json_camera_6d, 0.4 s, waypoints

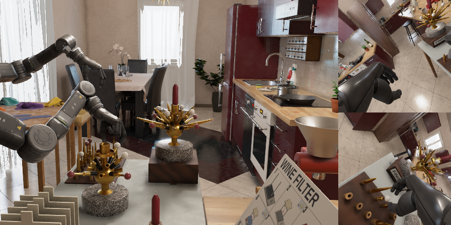R -211 120 1310, 4 99 -14, 99 -2 11, 27, tips 15 26 125, 24 68 126, 6 67 126, -10 40 66, -21 39 60. L -335 -121 1586, 7 98 21, -99 9 -7, 26, tips 15 -26 125, 21 -67 125, 4 -67 125, -12 -67 122, -28 -70 109. Base. Camera 1391, 2 -98 -20
{"right": {"position": [-0.211, 0.120, 1.310], "rotation": [-0.102, 0.139, 0.985, 0.994, -0.022, 0.107], "gripper": 0.027, "thumb": [0.015, 0.026, 0.125], "index": [0.024, 0.068, 0.126], "middle": [0.006, 0.067, 0.126], "ring": [-0.010, 0.040, 0.066], "little": [-0.021, 0.039, 0.060]}, "left": {"position": [-0.335, -0.121, 1.586], "rotation": [0.088, 0.201, -0.976, -0.993, 0.089, -0.071], "gripper": 0.026, "thumb": [0.015, -0.026, 0.125], "index": [0.021, -0.067, 0.125], "middle": [0.004, -0.067, 0.125], "ring": [-0.012, -0.067, 0.122], "little": [-0.028, -0.070, 0.109]}, "base": [0.000, 0.000, 0.000]}

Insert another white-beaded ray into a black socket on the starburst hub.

{"right": {"position": [-0.212, 0.140, 1.316], "rotation": [-0.108, 0.145, 0.983, 0.994, -0.005, 0.110], "gripper": 0.027, "thumb": [0.015, 0.026, 0.125], "index": [0.024, 0.068, 0.126], "middle": [0.006, 0.067, 0.126], "ring": [-0.010, 0.040, 0.066], "little": [-0.021, 0.039, 0.060]}, "left": {"position": [-0.336, -0.121, 1.585], "rotation": [0.088, 0.201, -0.976, -0.993, 0.090, -0.071], "gripper": 0.025, "thumb": [0.015, -0.027, 0.125], "index": [0.021, -0.067, 0.125], "middle": [0.003, -0.067, 0.125], "ring": [-0.012, -0.067, 0.122], "little": [-0.028, -0.070, 0.109]}, "base": [0.000, 0.000, 0.000]}
